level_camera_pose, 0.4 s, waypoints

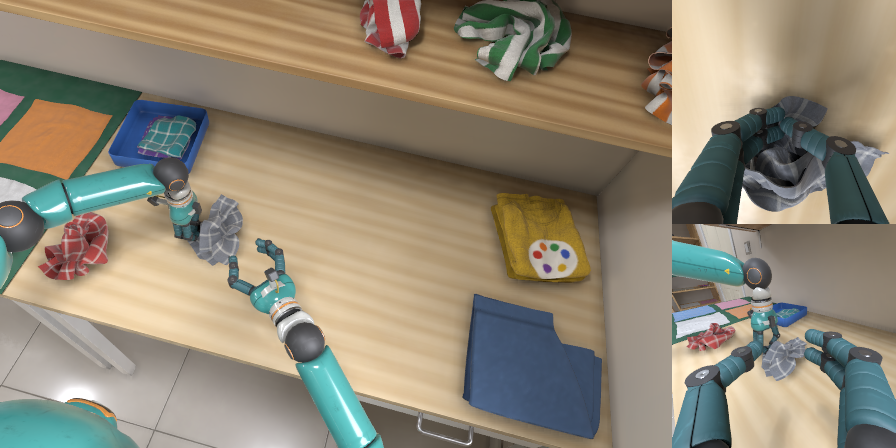R -133 874 468, -53 14 83, 84 0 54, 46, tips 0 -32 145, 12 31 147, -12 31 147. L -307 1047 627, 0 100 1, 22 -1 98, 0, tips 0 5 142, 12 -7 144, -12 -6 144. Base. Camera 1842, 5 84 53, 100 -6 0
R467718367447514583584500554046t500500500i500500500m500500500 L423762407500600501522499598000t500500500i500500500m500500500 B500500500

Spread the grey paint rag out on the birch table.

L423758406500600502522498598000t500478486i500517492m500516491
